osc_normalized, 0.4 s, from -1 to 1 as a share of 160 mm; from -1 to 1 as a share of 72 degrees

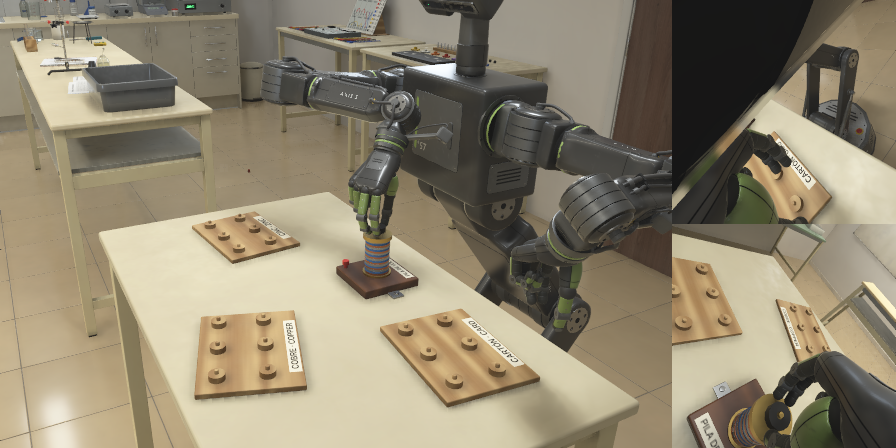R 303 117 120, 0 0 -100, 87 49 0, 31, tips 15 23 124, 24 69 125, 6 70 125, -10 40 65, -21 40 58. L 265 518 136, 0 0 -100, 35 94 0, 55, tips 15 -12 124, 24 -81 125, 7 -82 126, -9 -40 66, -21 -39 59. Base. Camera 907 1089 605, -43 -81 -39, -89 46 0

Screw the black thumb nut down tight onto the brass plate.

[-0.002, -0.006, 0.000, 0.000, -0.006, 0.563, 0.24, 0.000, 0.000, 0.000, -0.001, 0.006, 0.000, 0.000, 0.000, 0.000, 0.000, 0.000, 0.008, -0.001, 0.000, 0.008, 0.002, -0.002, 0.000, 0.000, 0.000, 0.000, -0.15, 0.000, 0.000, 0.000, 0.000, 0.000, 0.000, 0.000, 0.000, 0.000, 0.000, 0.000, 0.000, 0.000, 0.000, 0.000, 0.000, 0.000, 0.000]
